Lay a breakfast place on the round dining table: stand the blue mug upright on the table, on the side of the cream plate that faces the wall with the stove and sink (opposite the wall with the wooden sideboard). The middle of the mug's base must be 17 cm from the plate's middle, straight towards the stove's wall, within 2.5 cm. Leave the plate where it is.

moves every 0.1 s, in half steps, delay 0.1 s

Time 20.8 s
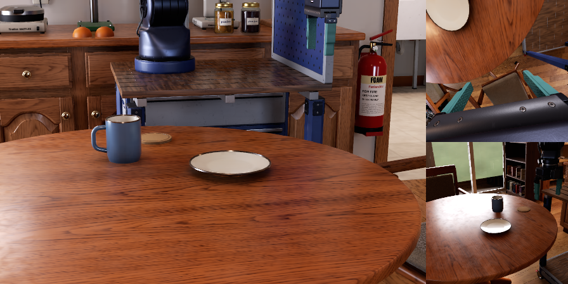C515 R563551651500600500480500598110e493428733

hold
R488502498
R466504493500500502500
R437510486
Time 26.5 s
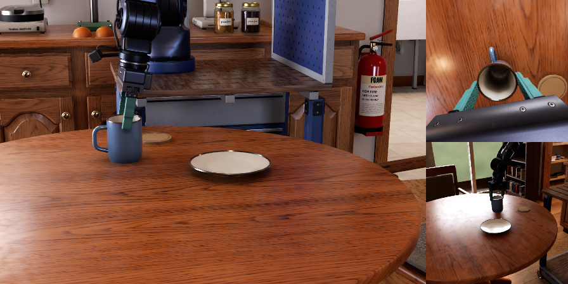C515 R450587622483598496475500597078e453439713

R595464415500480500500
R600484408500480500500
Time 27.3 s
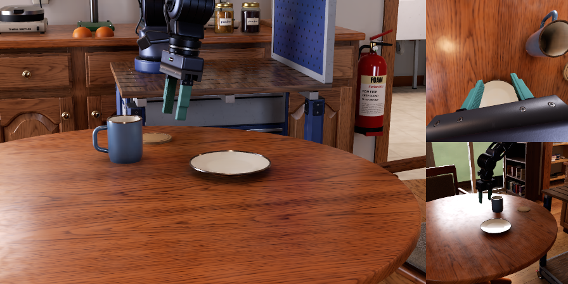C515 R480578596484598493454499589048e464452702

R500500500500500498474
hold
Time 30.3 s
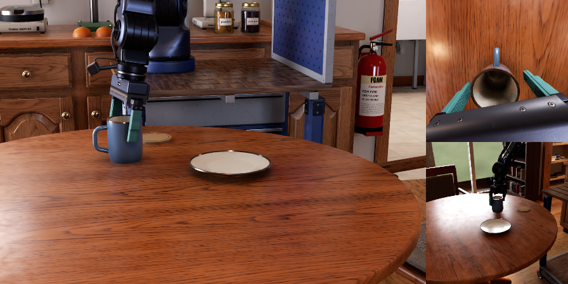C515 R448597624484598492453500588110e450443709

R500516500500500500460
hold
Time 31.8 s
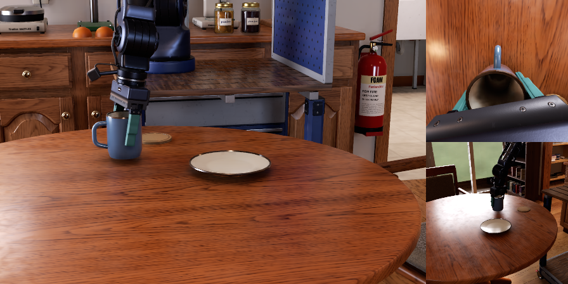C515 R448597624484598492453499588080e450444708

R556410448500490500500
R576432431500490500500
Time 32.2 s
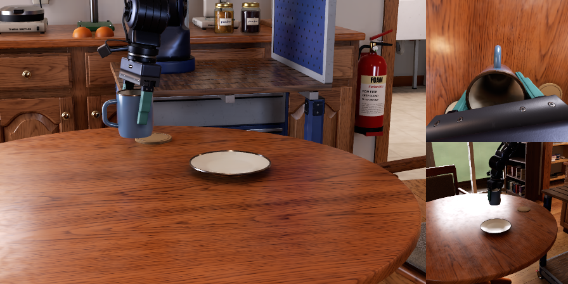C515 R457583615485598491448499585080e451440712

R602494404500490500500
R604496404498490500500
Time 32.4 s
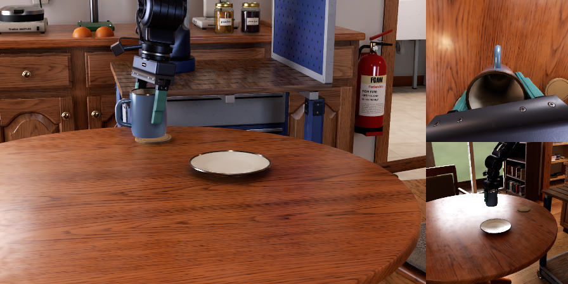C515 R465582607485598491445499584080e455444709

R604498406498490498500
R604498406498490498500
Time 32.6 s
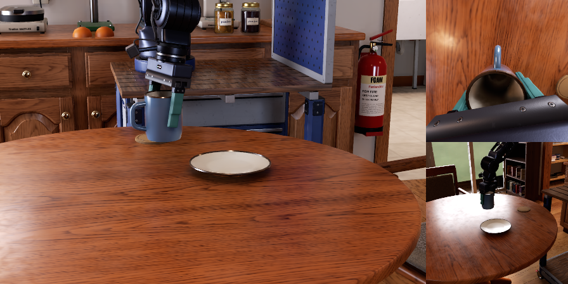C515 R474582599485598491443499582080e459449704

R604498406500490500500e542578446
R602500404500490500500e546586446
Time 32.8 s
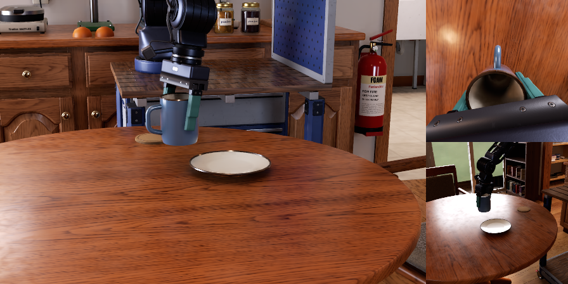C515 R483582591486599490441500581080e463454700

R602498404500490500500
R602500404498490500500
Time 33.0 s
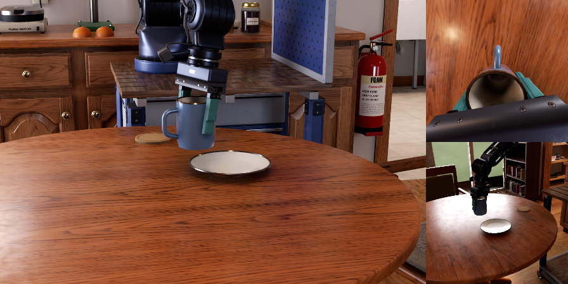C515 R492582583486599490438499579080e466462695

R602506406498490500500
R598518409498490500500
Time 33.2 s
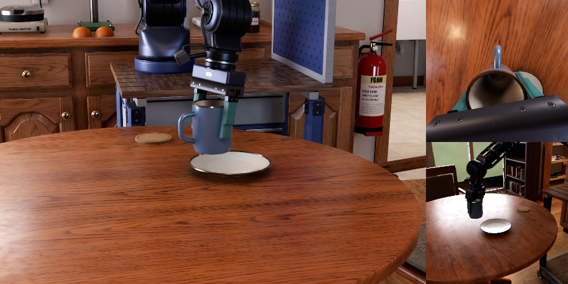C515 R500582575486598490436499577080e471470691

R584536421498490500500
R567552438
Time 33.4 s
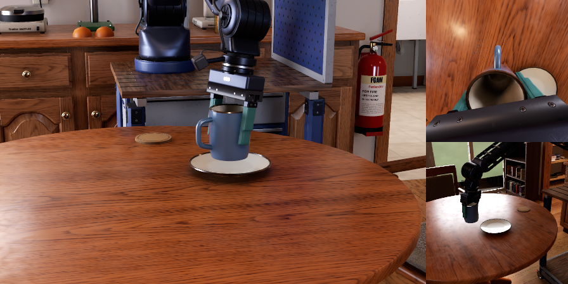C515 R509584568486598489434499575080e477480687

R542558462
R523554480
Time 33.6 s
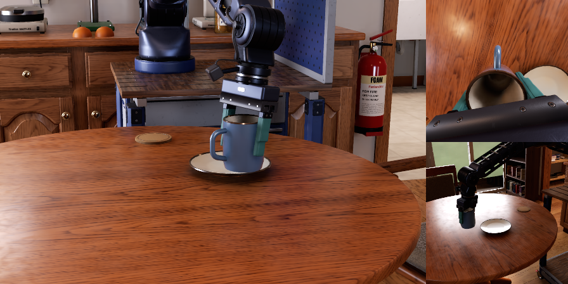C515 R514588563486598489432499574080e482491683

R509534492
R504516497
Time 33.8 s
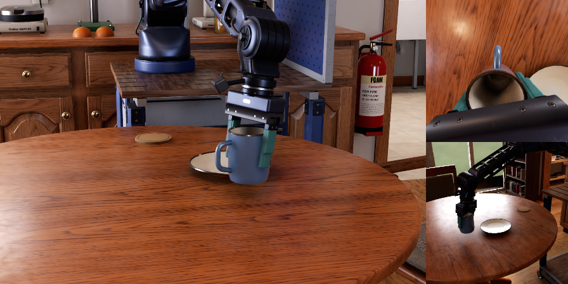C515 R516593561486598488432500574080e484497682

hold
hold
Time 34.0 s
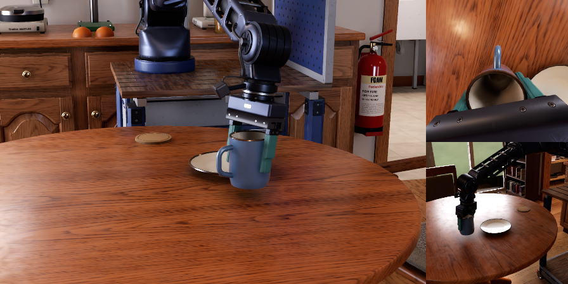C515 R516594561487598488432500574080e485499681

R500512500
R500526500
R500536500
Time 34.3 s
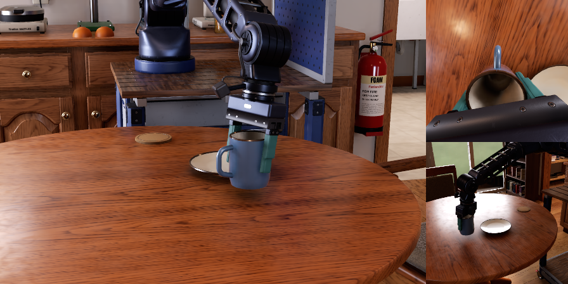C515 R516595561487598488432500574080e485499681

R500532500
R500522500
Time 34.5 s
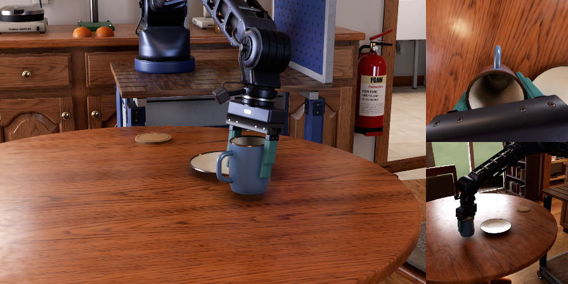C515 R516598561486598488432500574080e485501681

R500512500
R500504500
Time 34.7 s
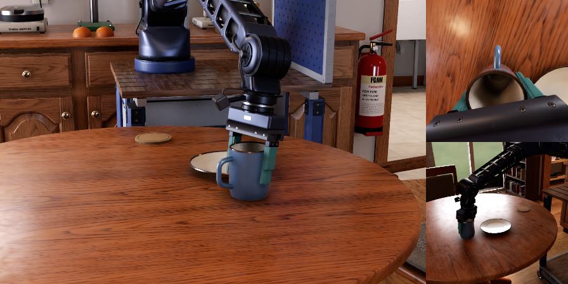C515 R516601561487598488432500574080e485503680

hold
hold
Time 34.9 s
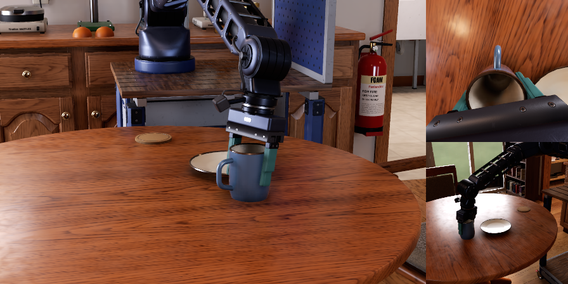C515 R516601561486598488432499574080e485503680

R500504500500500500531
R500506500
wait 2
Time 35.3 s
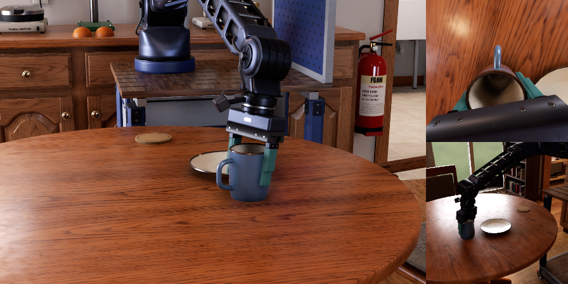C515 R516601561486598488432499574080e485503680

hold
hold
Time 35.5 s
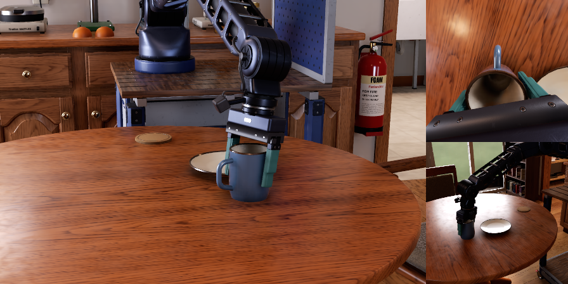C515 R516602561486598488432499574100e485503680

hold
R500496500
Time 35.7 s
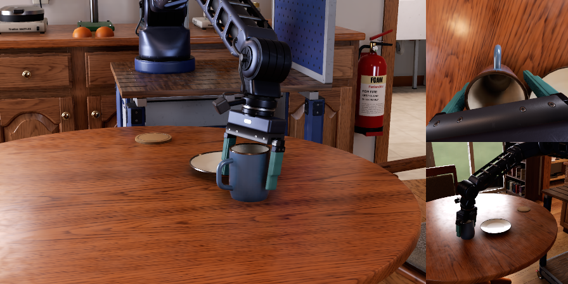C515 R516602561486598488432499574110e485504680

R502480502
R505456505
R510422511
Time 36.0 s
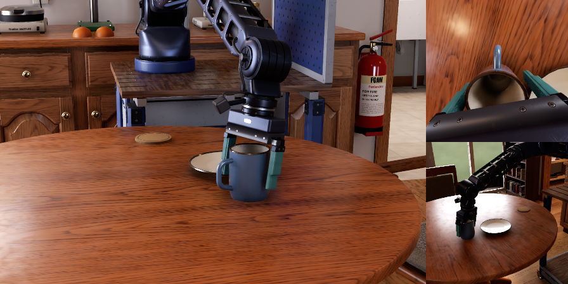C515 R516601561486598488432499574110e485503680

R514396512
R517380515
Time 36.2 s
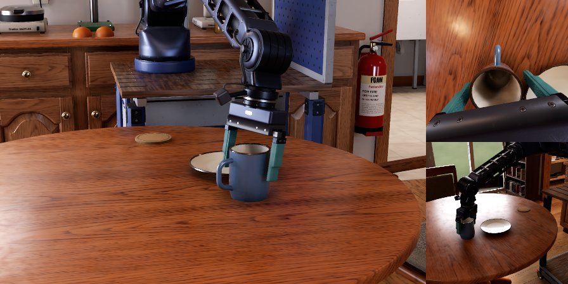C515 R517596562486598488432499574110e485499681

R516378513
R514390514
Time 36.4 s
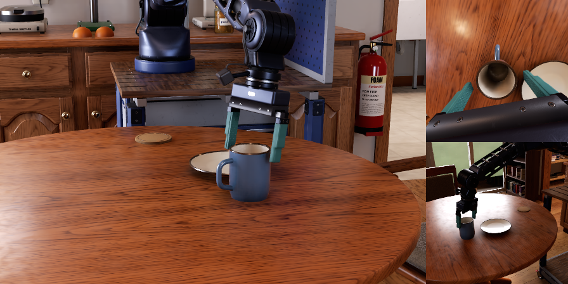C515 R518586563486598488432500574110e486493683

R512414510e494456515
R507446507
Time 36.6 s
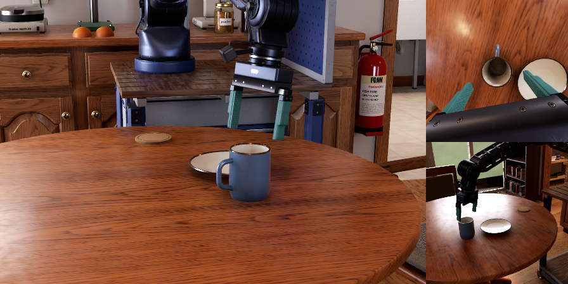C515 R520576564486598488432500574110e486487685

hold
hold
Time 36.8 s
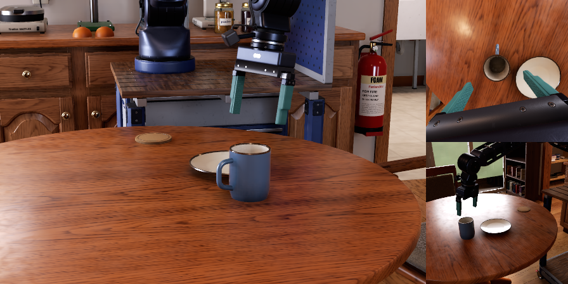C515 R520570565486598488432500574110e485484686

hold
R500500500
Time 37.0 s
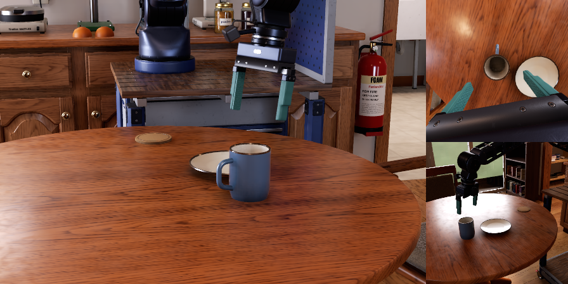C515 R520569565486598488432499574110e485484686

hold
hold
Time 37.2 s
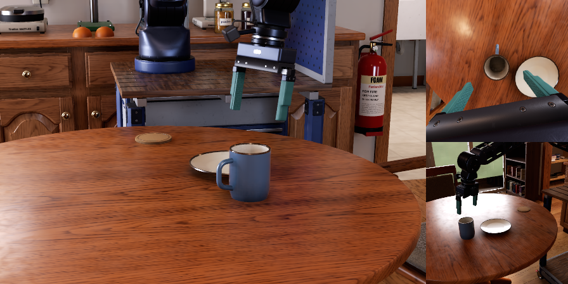C515 R520569565486598488432499574110e485484686

hold
hold
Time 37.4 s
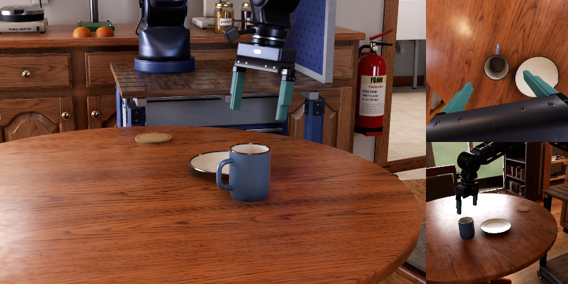C515 R520569565486598488432499574110e485484686

hold
hold
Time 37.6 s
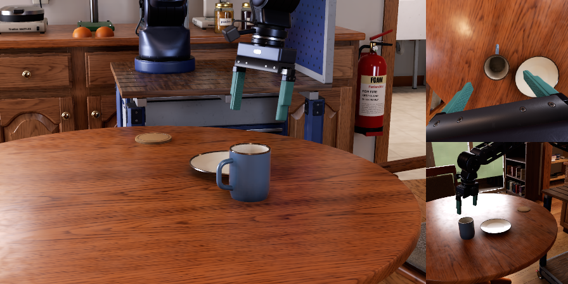C515 R520569565486598488432499574110e485484686

done
